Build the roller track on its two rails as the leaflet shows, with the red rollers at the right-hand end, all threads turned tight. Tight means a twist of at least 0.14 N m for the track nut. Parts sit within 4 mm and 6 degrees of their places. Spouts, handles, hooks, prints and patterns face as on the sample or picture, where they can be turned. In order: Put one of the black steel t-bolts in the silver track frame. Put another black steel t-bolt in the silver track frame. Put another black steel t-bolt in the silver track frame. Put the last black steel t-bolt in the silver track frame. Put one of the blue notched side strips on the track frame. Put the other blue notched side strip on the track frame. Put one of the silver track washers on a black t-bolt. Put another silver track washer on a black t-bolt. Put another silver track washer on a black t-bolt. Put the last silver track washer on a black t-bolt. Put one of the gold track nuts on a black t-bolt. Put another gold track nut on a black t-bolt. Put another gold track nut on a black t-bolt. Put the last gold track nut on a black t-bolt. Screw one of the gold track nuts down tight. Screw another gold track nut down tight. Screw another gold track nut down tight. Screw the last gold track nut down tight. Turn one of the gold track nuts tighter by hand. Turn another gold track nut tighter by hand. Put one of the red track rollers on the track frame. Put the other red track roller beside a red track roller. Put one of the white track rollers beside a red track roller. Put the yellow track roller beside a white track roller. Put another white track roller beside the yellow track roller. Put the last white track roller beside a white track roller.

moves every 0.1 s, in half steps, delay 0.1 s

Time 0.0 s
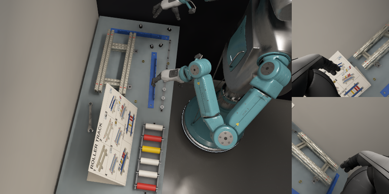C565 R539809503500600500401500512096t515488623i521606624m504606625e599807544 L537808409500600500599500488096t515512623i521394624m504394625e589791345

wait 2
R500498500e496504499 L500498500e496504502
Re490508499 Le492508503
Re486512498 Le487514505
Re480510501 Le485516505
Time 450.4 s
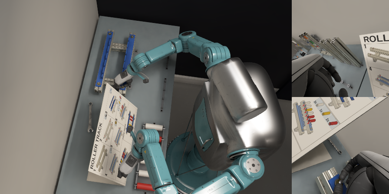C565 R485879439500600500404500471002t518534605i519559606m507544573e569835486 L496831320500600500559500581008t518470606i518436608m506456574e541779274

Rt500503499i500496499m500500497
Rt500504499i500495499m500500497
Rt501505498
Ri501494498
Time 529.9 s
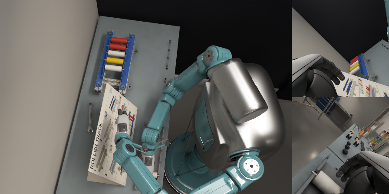C565 R520887326498599486487486402038t515521624i521574625m504574625e550850422 L489826370492591541514542410039t515480624i521426625m504426625e541790275

R500518500
hold
hold
R500500500
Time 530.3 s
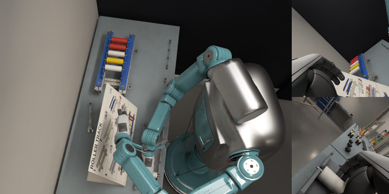C565 R520891326498599486487486402038t515521624i521574625m504574625e551851422 L489826370492591541514542410039t515480624i521426625m504426625e541790275

Rt500502501i500499501m500497500
Rt500504501i500497501m500495500
Rt500505500i500496500m500495500
Rt500506500i500494500m500495500
Rt500506500i500494500m500495500
Ri500495500m500498500
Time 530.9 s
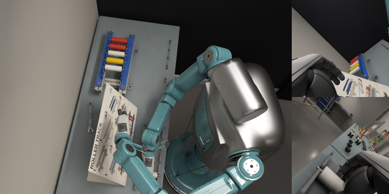C565 R520891326498599486487486402029t515525625i521569625m504569625e551851422 L489826370492591541514542410039t515480624i521426625m504426625e541790275

Rt501503499i500498499
Rt501511497i500494498m500497498
Rt502517495i499490497m501494498
Rt502519494i499488497m501493498
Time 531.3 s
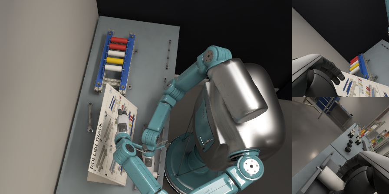C565 R520891327498599486487486402026t515526625i521567625m504567625e551851422 L489826370492591541514542410039t515480624i521426625m504426625e541790275

R500496500 L497496500
R500472500 L483482498
R500448506t501518495 L466466496
R508442538504500498500 L450450495
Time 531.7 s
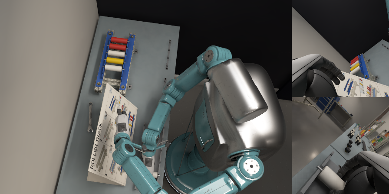C565 R520889327498599486487486402024t515528624i521567625m505567626e550851422 L488825370492591541514542410039t515480624i521426625m504426625e540790276

R517452576508500497500 L443442494
R524464604510500498500e510504580 L449448496
R526474619513500498500e516500591 L462462497
R524478624514500497500 L480480498
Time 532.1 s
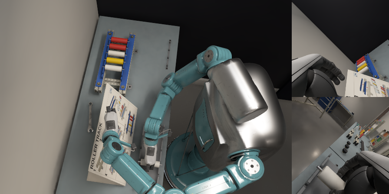C565 R523878341498600491487491401024t515528624i521567625m505567626e550851433 L477814369493591541514542410039t515480624i521426625m504426625e537786283

R520478625514498497500
R513478627515498498500
R507476627515500498500 L500500500
R498476626517500497500
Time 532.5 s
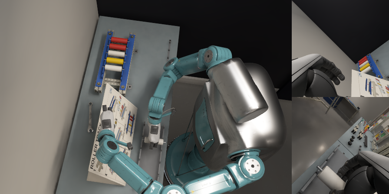C565 R527873367499600501487500401024t515528624i521567625m505567626e552847455 L475811368492591541514542410039t515480624i521426625m504426625e536785285

R488476625517498497500
R475474624517498497500
R463474622517500497500
R450474615517500497500
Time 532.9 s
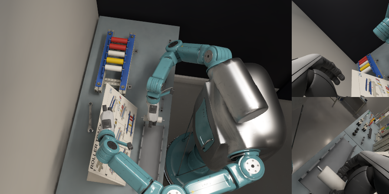C565 R524868394501599512488512401024t515528624i521567625m505567626e554837474 L475811368492591541514542410039t515480624i521426625m504426625e536785285

R442476610517500497500
R429476603515500498500e493458529
R420476598515500498500
R414476592515500498500
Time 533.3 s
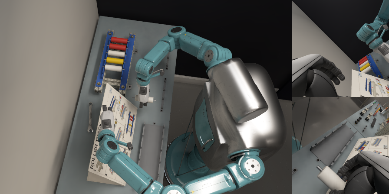C565 R511863418502597523488523403024t515528624i521567625m505567626e553825485 L475811368492591541514542410039t515480624i521426625m504426625e536785285

R410478588514500499500
R405490581514500499500
R401504577514498499500
R402516570514498499500
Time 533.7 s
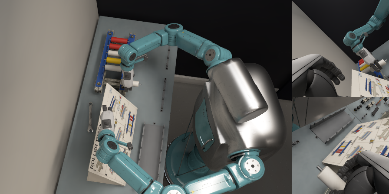C565 R492858438504594533489533406024t515528624i521567625m505567626e547819484 L475811368492591541514542410039t515480624i521426625m504426625e536785285

R408524564514500499500
R430530546511500500500
R454530529507500501500
R478520515m500492497
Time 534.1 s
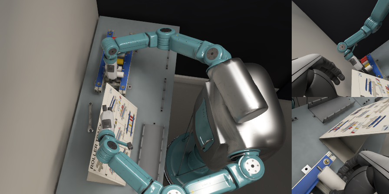C565 R473863451505591540490541409024t515528624i521567625m505567626e536817475 L475811368492591541514542410039t515480624i521426625m504426625e536785285

R493508504503500503500
R499502499
hold
hold
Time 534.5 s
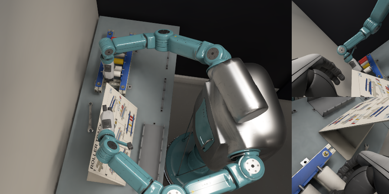C565 R471865453504591542490542410024t515528624i521567625m504567625e535817474 L475811368492591541514542410039t515480624i521426625m504426625e536785285

R501510499500498503500
R500522500500496503500
R500524500
R500520500
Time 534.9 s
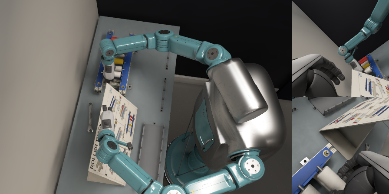C565 R471867453502591542490542410024t515528624i521567625m504567625e536818474 L475811368492591541514542410039t515480624i521426625m504426625e536785285

R500516500
R500516500
hold
hold
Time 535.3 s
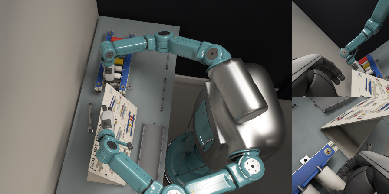C565 R470871453502591542491542410024t515528624i521567625m504566625e536819473 L475811368492591541514542410039t515480624i521426625m504426625e536785285

hold
R500500500t500514496i500491497m500495498
Rt500505499i500497499m500498499
Rt500499500i500501500m500501500
Rt500499500i500501500m500501500
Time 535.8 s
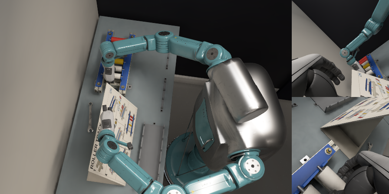C565 R470872453502591542491542410025t515527624i521567625m504567625e536819473 L475811368492591541514542410039t515480624i521426625m504426625e536785285

Rt500498500i500502500m500502500
Rt500498500i500502500m500502500
Rt500494500i500505500m500505500
hold
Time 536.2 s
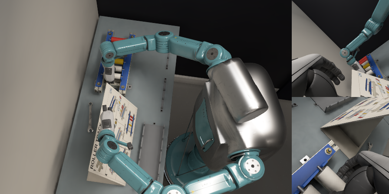C565 R470872453502591542491542410029t515525624i521569625m504569625e536819473 L475811368492591541514542410039t515480624i521426625m504426625e536785285

hold
hold
Rt500499500
R499496499
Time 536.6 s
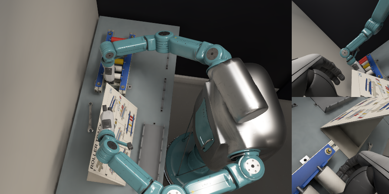C565 R470872453502591542491542410038t515520624i521573625m504573625e536819473 L475811368492591541514542410039t515480624i521426625m504426625e536785285

R500490497
R500482492
R500476489
R498470485
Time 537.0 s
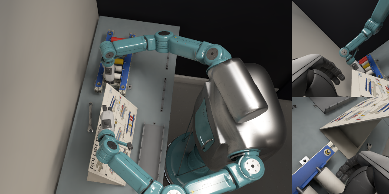C565 R470870452502591542490542410039t515520624i521573625m504574625e536819473 L475811368492591541514542410039t515480624i521426625m504426625e536785285

R501462484
R506456497
R515452514
R531448537
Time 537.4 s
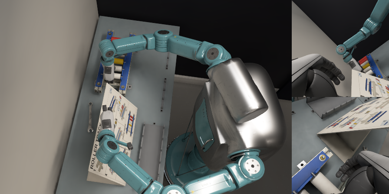C565 R471863449502591542491542410039t515520624i521573625m504574625e535817473 L475811368492591541514542410039t515480624i521426625m504426625e536785285

R547446555
R553448560
R549454556
R537464543
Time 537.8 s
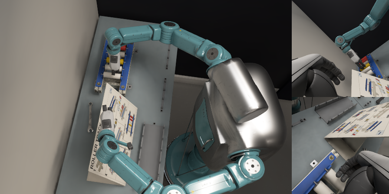C565 R479851460502591542490542410039t515520624i521574625m504574625e542812484 L475811368492591541514542410039t515480624i521426625m504426625e536785285

R527476530
R513486515
hold
R500500500
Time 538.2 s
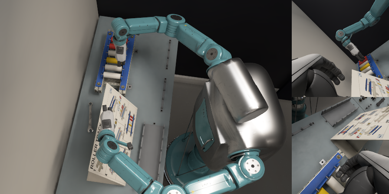C565 R485845467502591542490542410039t515520624i521573625m504574625e547809490 L475811368492591541514542410039t515480624i521426625m504426625e536785285

hold
hold
hold
hold
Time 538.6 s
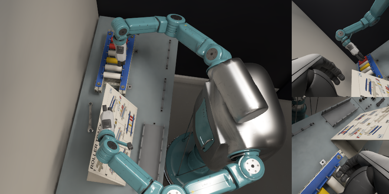C565 R485845467502591542491542410039t515520624i521573625m504574625e547809490 L475811368492591541514542410039t515480624i521426625m504426625e536785285

hold
hold
hold
hold
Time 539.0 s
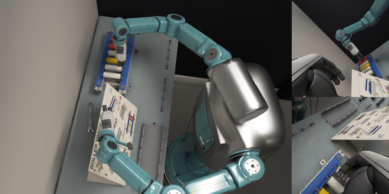C565 R485845467502591542491542410039t515520624i521573625m504574625e547809490 L475811368492591541514542410039t515480624i521426625m504426625e536785285

done
